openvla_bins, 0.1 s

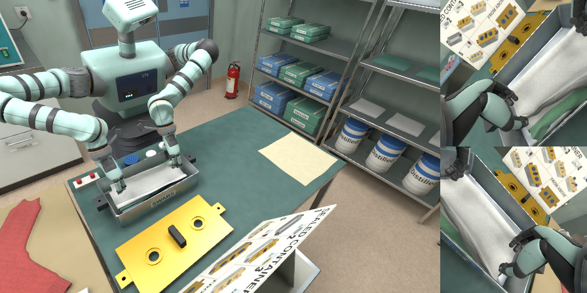R -337 122 766, -20 63 75, 62 68 -40, 34, tips 13 16 104, 18 63 105, 4 63 105. L -183 54 862, -20 63 75, -62 -67 40, 35, tips 13 -16 105, 18 -63 105, 3 -63 105. Base. Camera 1517, 6 -76 -65

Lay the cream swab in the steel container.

128 128 127 128 128 128 110 128 128 128 128 128 128 128 128 128 128 128 127 128 128 127 111 128 128 128 128 128 128 128 128 128 128 128 128
